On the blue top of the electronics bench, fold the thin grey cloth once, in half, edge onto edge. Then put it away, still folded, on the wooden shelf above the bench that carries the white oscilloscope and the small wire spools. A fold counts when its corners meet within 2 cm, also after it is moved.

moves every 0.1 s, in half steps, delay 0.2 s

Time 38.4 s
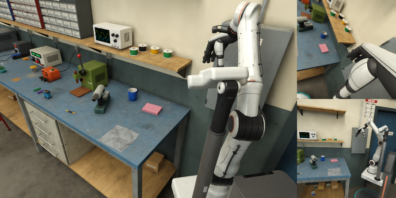C532 R583592477499600500484500599137t521485675i530648677m506649678r482650673l460647646e587607380

hold
R494504500500496500500t500506501i500494501m500494500r500494500l500496502
R484512501499490499500t500511501i500489501m500488500r500488500l500492504
R472524499497484497500t500511501i500488501m500488500r500488500
R458534499497478497500t500512500i500489500m500488500r500488500
R448542497497472497500t500512500i500489500m500488500r500488500l501497502
R441548499497466497500t500512500i500490500m500488500r500488500l501496502
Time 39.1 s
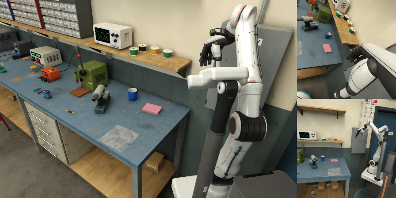C532 R577597477502600499472502596116t521498677i530634678m506635678r482636673l460639650e589608378

R436552500496464498500t500512500i500489500m500488500r500488500
R435552498494464497500t500512500i500489500m500488500r500488500l500494503
R436552497496464496500t500510500i500489500m500488500r500488500l500493503
R435552498497464497500t500510500i500489500m500488500r500489500l500491503
R436552497496464498500t500509500i500495500m500495500r500495500l500489501
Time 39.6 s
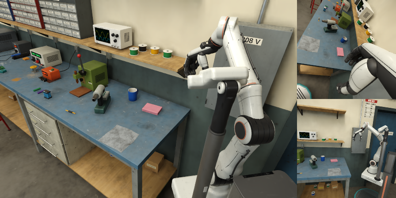C532 R560611476508600496443508582078t521517677i530616678m506615678r482615673l461631654e594608376

R435552498496464498500t500502500i500495500m500496500r500496500l500488501
R436552500496466498500t500502500i500497500l500489500
R438552499496466498500t500500499m500499500l500491500
R438552499496464498500t500509499i500495499m500497499
R435552498496464498500t499500500i500499500m500499500l500499500
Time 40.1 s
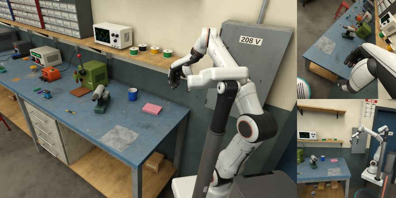C532 R543625476513599495420514558063t521524676i530608678m506608678r482608673l461613655e597607380

R435552498496464498500t500505500i500497500m500498500l500499500
R436552500496464498500t500497500i500502500m500501500
R438552501496464498500t500499500m500501500l500499500
R439550503497466500500
R438552504497464500500
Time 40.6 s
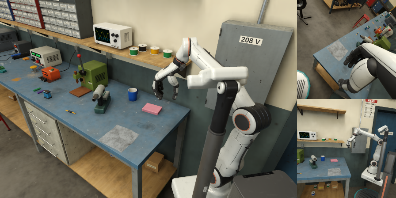C532 R525639476519598497406519527059t521527676i530606678m506607678r482608673l461610655e595606390

R438550504497464500500
R438550507497464500500
R438550507499464501500
R438550510499464501500
R439550511500464503500
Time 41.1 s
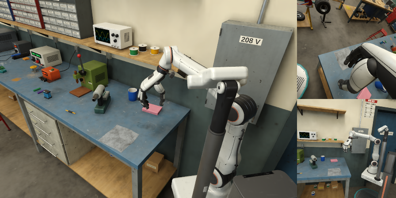C532 R508653477521598501403521493060t521526676i530607678m506607678r482608673l461610655e587605403

R440550513500464503500
R440548513501464501500
R440548513501464501500
R440548513500464503500
R440548513499464501500
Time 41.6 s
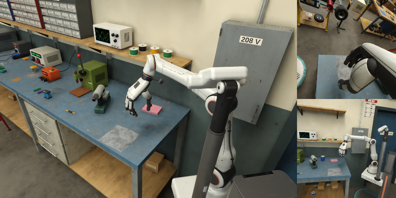C532 R490667481520598509411522461060t521526676i530607678m506607678r482608673l461610655e574608417

R442550511499464501500
R440552513500464503500
R436556514498466504500
R433566514497468506500
R435574515496470507500
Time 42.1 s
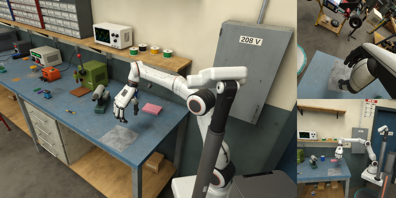C532 R473681484515598513429520432060t521526676i530607678m506607678r482608673l461610655e558617431

R439578517491478508500
R443584516488488511500
R453580514488494511500
R462570512488498511500
R473552509491502511500
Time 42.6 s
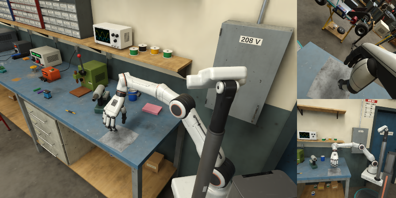C532 R455703489506600507442509419060t521526676i530607678m506607678r482608673l461610655e542633444

R481536507494502508500
R491518503
hold
hold
hold
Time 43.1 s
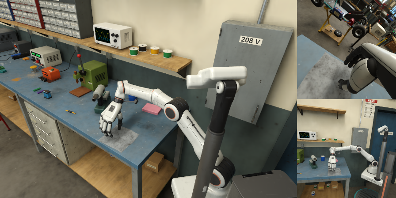C532 R450713490502600501441502419060t521526676i530607678m506607678r482608673l461610655e539639448

hold
R503498500
hold
R504496499
hold
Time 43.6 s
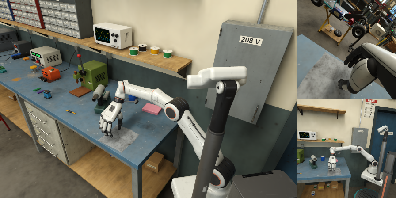C532 R450713490501600502441502419060t521526676i530607678m506607678r482608673l461610655e539638448

hold
hold
R509510497
R514526498499500501500
R517536500
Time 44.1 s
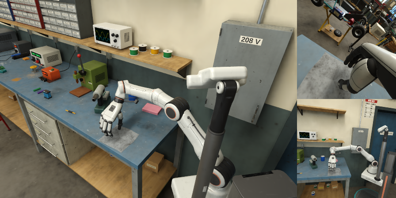C532 R451713490501600502441502419060t521526676i530607678m506607678r482608673l461610655e540638448

R517538500
R514532498
R509524497
R504520499
R504520499
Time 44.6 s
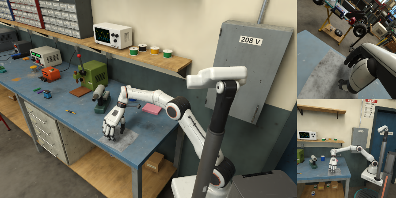C532 R454723490501600501441501419060t521526676i530607678m506607678r482608673l461610655e541637448

R503512497
hold
hold
hold
R501502499501498499500
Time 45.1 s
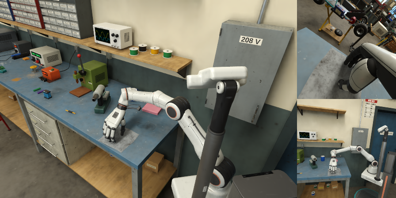C532 R454725490500600501441501419059t521526676i530607678m506607677r482608673l461610655e541638449

Rm500501501
hold
hold
Ri501501501
hold
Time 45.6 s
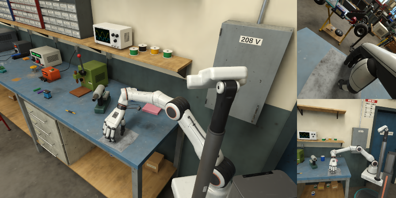C532 R454725490501600501442501419059t521526676i530607678m506607678r482608673l461610655e540638449

hold
R502502493501502499500
R499502484i500502500
R493502476501504499500
R491502470503506497500m499502500
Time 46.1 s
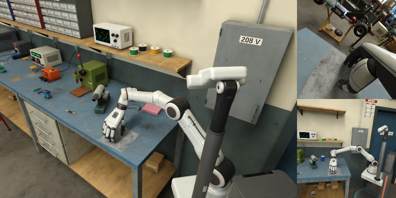C532 R454725489501600501441501420059t521526676i530606678m506607678r482608673l461610655e541637448

R492502472504506499500
R493502476503504500500
R496502484
hold
Ri500503500
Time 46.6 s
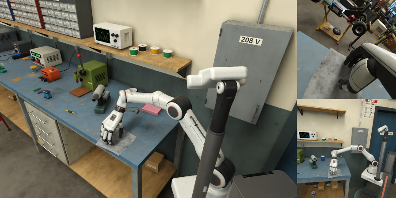C532 R451725483501600502437502422060t521526676i530606678m505608678r482608673l461610655e541634444

Rm501500500
Rm501500501
hold
hold
hold
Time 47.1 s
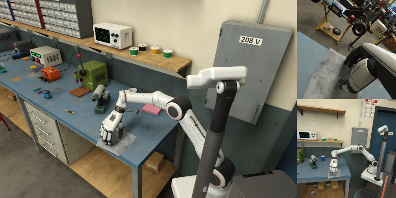C532 R451725483501600502437502422061t521526676i530608678m506607678r482608673l461610655e541634444

hold
Ri500500501
R503502500501502499500
R501502504500508497500
R498502510501510499500
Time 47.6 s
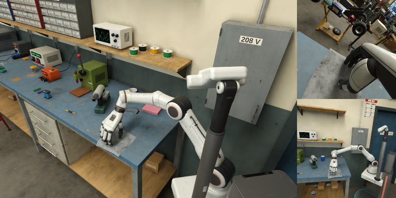C532 R451725483501600502437502422061t521526676i530608679m506607678r482608673l461610655e541633444

R497502511501510499500i499499500
R500502508501508499500
Ri500499499
hold
Rm499500499
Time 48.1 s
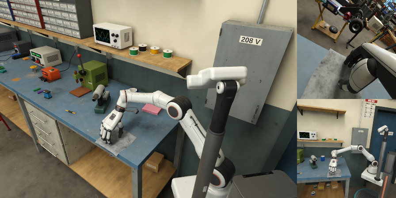C532 R450725485502600501431502427060t521526676i529607678m506608678r482608673l461610655e542634444

hold
R503496500t500504500i500495500m500494500r500495500l500496500
R501482499t500510500i500490500m500489500r500489500l500490500
R499470493504498499500t500511500i500489500m500489500r500489500l500489500
R498464480507498496500t500502500i500499500m500501500r500495500l500495500
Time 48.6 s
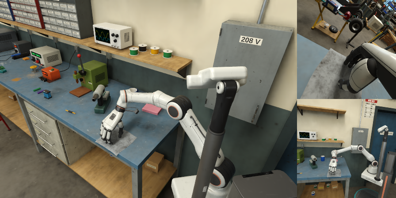C532 R450724485502600502431503427051t521530676i530602678m506602678r482603673l461606655e542633444

R492474466510496490500t501511498i500495499m500498499r500496500l500496500
R488488453516492488500t500501500i500497500m500497500r500499500l500498500
R486500442520492484500t500502501m500496501r500499500l500499500
R483504433523490481500t500501500i500500501m500500501
R485504435523490481500t501514497i500494499m500497499
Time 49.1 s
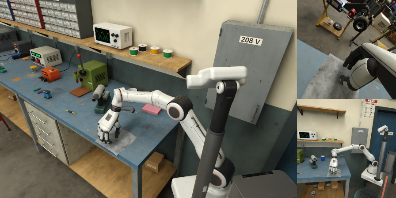C532 R448720476511598514436518425035t521538676i530594678m505595678r482596673l461598655e540629436

R487508443523492484500t500499500i500500501m500499500
R490514457522494485500i500501500
R495522474520496484500t499492502
R500528489519498485500
R503528497519498488500
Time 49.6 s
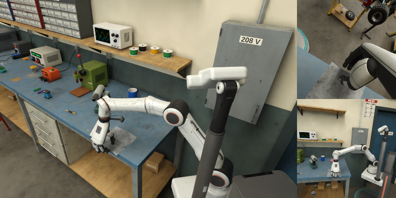C532 R445723465526590535446544428034t521539676i530594678m505595678r482596673l461598655e534630426

R503520500514498492500
R503514500510500493500
R503512500
R503514500501500499500
R503510500
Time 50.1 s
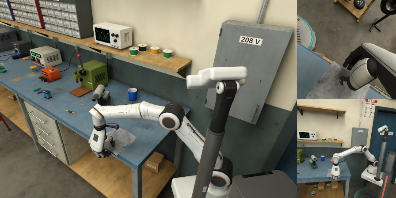C532 R446729465533583545451556434035t521538677i530594678m505595678r482596673l461598655e530632424

hold
hold
R501500499
R503502500
R503502500
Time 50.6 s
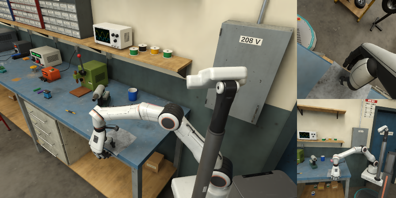C532 R446730465533583546451556433035t521538677i530594678m505595678r482596673l461598655e530633424

hold
hold
Rt500503500m500499500r500495500l500495500
R504502502t501508498i500497499m500498499r500494500l500494500
R506500503t500505500i500496500m500496500r500497500l500497500
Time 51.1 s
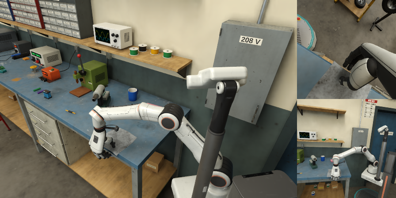C532 R446730465533582546451557434036t521538677i530594678m505594678r482595673l461597655e530633424

R506500503t501508498m500498499r500498500l500497500
R504500502t500499500i500501500m500499500
R506500503t500498500i500496500m500495500r500496500l500496500
R506498503m500496500
R504496502i500497500m500495500r500495500l501495500
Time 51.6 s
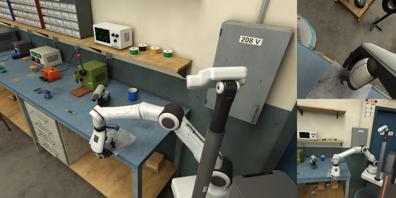C532 R446730466533582546451557434030t521540676i530591678m505591678r482589673l460591655e530632424

Ri500496500m500495500r500495500l501494500
R501496499i500496500r500495500l500494500
R501494499m500495500r500494500l500494500
Ri500496500m500495500r500495500l500494500
R500496497i500496500m500495500r500494500l500494500
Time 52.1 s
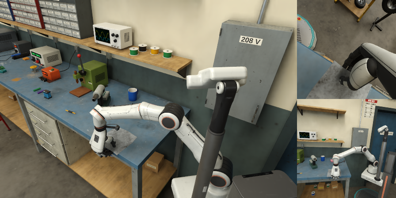C532 R446730466533583546451556433024t521539676i530584678m505583678r482581673l461583655e530632424

R500496497i500496500m501500500r500494500l500494500
Ri500495500m500501500r500494500l500494500
R503496497i500495500r500497500
Ri500495500r500500499
R503496500t500506499i500499499m500499499r500500499l500503500
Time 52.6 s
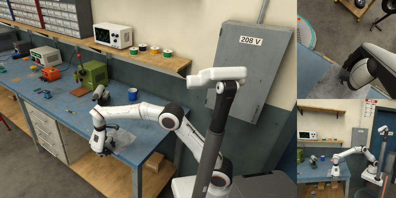C532 R446729465533583546451556433020t521539677i530578678m506581678r482574674l460573655e530632424

Rt501510499i500497499m500497499r500499499
R503496500
Rt500506499i500496499
Rt500504500i500495499m500498500l500498500
Rt500503500m500498500
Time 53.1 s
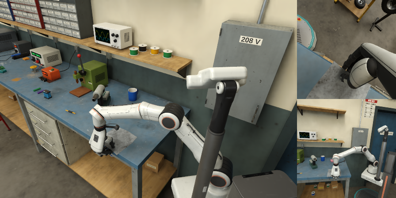C532 R446729465533583545451556433008t522548675i530577678m506578677r482574673l460576655e530632424

Rm500498500
Rt500502500i499494499m500497500l501498500
hold
Rt500501500i500498499m500501500r500503500l500503500
Rt499497501i500505499m500506500r500509500l499511500
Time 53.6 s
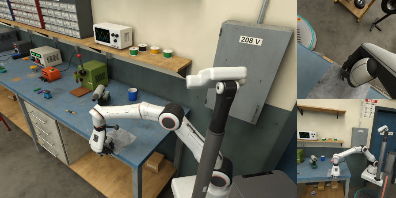C532 R446729465533583545451556433003t522552676i530575679m505576678r482573672l461573656e530632424

Rt499495501i500511500m500508500r500510500l500513500
Ri500512501m500508500r500510500l500508499
Ri500508500l501507500
Ri500502499
R501498499i500499499
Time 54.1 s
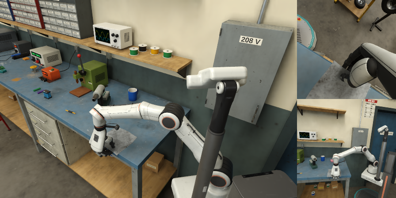C532 R446729466533583545451556433018t521547677i530587679m505585678r482586672l461586655e530632424

Rl500501500
R504498502
R507496502
R508496503
R508498506
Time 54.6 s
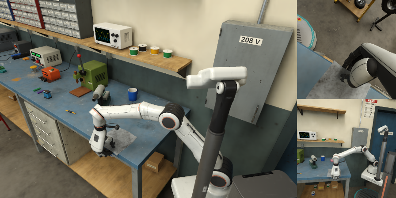C532 R447729466533583546451556433018t521547677i530586678m505586678r482587672l461590655e531632424

R507502504
R504504502
R503504500
R503504500
hold
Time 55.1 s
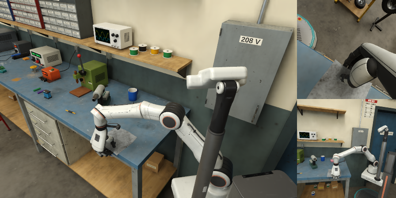C532 R447729467533583545451556433019t521546677i530586678m505587678r482587672l461590655e531632424

hold
Rm501499500
R503500500496500504500
R504500499490500507500t501502500
R507498499484500510500
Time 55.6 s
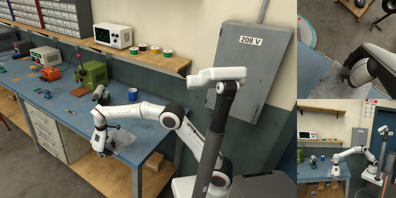C532 R447729466532583545451555433020t521545677i530586678m506586678r482587672l461590655e531631425

R507500499480500514500m499500500
R507500502478500515500
R507500502477500516500i500497500m500498500r500498500l500498500
R508502503476502518500t501509498i500497499r500494500l500494500
R510502504476502518500t502516496i500494498m500497499
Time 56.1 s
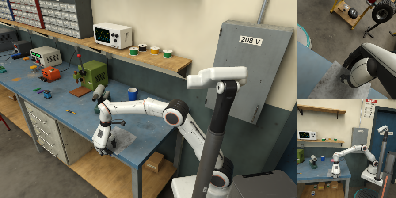C532 R448728466522593530445537425021t520544677i530586678m506585678r482586672l461589655e536629428

R508504503474500516500t503520495i499494498m500497499r500496500l500496500
R508506503474500516500t503517496
R507506504476500515500t502510497r500499500
R507506502476500515500t501505499r500498500l500499500
R507506502477500516500t501500500i501501501l500498500
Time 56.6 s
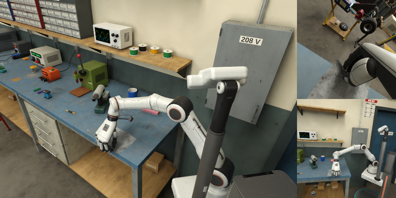C532 R448726467507599510441513420000t521558674i529578676m506581677r482580672l461583655e540628434

R507504502478500515500t500498501i501502501m500501500
R506506500483500511500t500497501i500502501
R503506500488500508500t500496502i500502501m500501501
R504506499493502504500t500495502i500502501
Rt500495502
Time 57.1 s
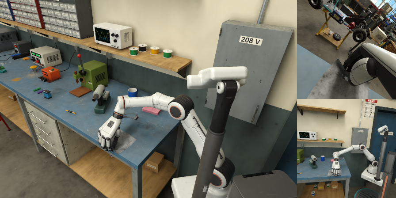C532 R448726467496600495441493419003t521557674i530581677m506582677r482579672l461581655e542629438

Rr500499500l500499500
Rm500499500
Rt501498501i500499500
Rt502507498i500494498m500496499r500499500
R501506499t503517494i499489496m500494498
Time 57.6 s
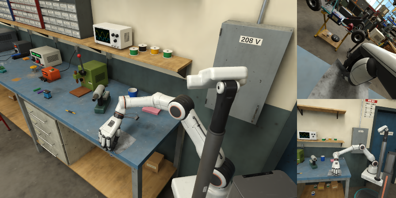C532 R448725467495600494440492420004t521557675i530582678m506582678r482578672l461580655e542629439

R501504499t503524491i499486495m500492497r500499500l500499500
Rt503521491i499487495r500499500
Rt503521491i499486495r500499500l500498500
Rm500496498r500498500
hold
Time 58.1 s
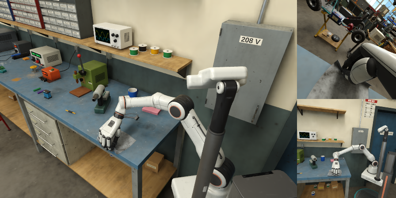C532 R449726467495600493441492420000t522563673i530579677m506576676r482576672l461579655e542629439

Ri499485494m501495498
hold
hold
R503494500496500504500
R507488504491500508500
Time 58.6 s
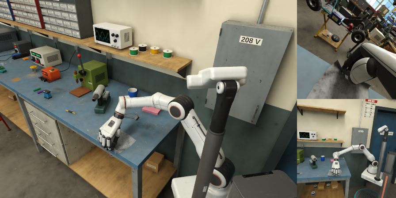C532 R449726467495600493441492420000t522563673i529579677m506576676r482575672l461578655e542629439

R511480509486502511500
R514474512483504514500
R519476520480504516500
R525478526476502518500
R529482530473502521500
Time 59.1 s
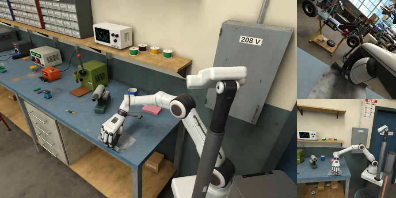C532 R451721469484597481441475423000t522563673i529579677m506576676r482575672l461578655e546630443

R532484533473504521500
R536492538477504516500
R536496538481502512500
R535502536486500511500
R532506536487500510500
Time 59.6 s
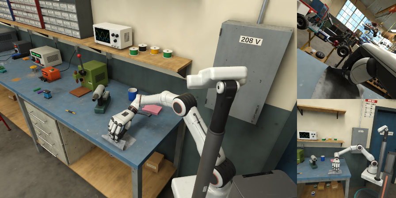C532 R458717478467586461446449433000t522563673i529579677m506576676r482575672l461578655e550635453

R529510530491500505500
R525510526494500503500
R522510520
R521512519499500501500
R519512520
